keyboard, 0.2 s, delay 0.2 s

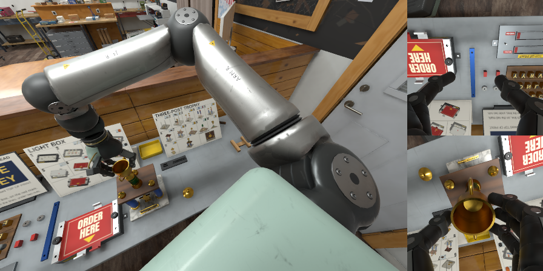R -301 447 242, -1 100 -3, -97 -2 -23, 55, tips 0 -40 145, 23 26 147, 0 33 146, -23 22 146. L -674 524 -40, 0 100 0, -94 0 -34, 55, tips 0 37 144, 23 -102 129, 0 -36 147, -23 -103 129. Base. Camera 785, 0 75 66, 100 0 0

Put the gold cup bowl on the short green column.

R> z20 thumb 0 -8 0 index 0 12 0 middle 0 7 0 ring 0 16 0
